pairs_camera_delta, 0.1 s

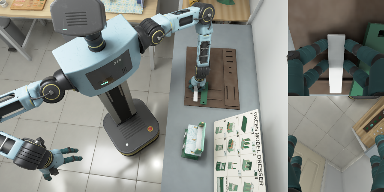R -315 264 813, 7 41 91, 83 -53 17, 112, tips 19 -66 131, 19 66 131, -19 66 131, -19 -66 131. L 337 -52 1361, 7 42 91, 99 9 -12, 20, tips 19 18 131, 19 -18 131, -19 -18 131, -19 18 131. Base. Camera 1261, -7 -41 -91

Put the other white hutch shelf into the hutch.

R: position x=+0 y=+0 z=+0 rotation rx=+0.0 ry=+0.1 rz=+0.0 index index_x=+0 index_y=+0 index_z=+0 middle middle_x=+0 middle_y=+0 middle_z=+0 | L: position x=+0 y=-1 z=-3 grip=-16 thumb thumb_x=+0 thumb_y=-10 thumb_z=-4 index index_x=+0 index_y=+16 index_z=-6 middle middle_x=+0 middle_y=+17 middle_z=-7 ring ring_x=+0 ring_y=-16 ring_z=-6 | base forward=+0 left=+0 turn_left=+0.0
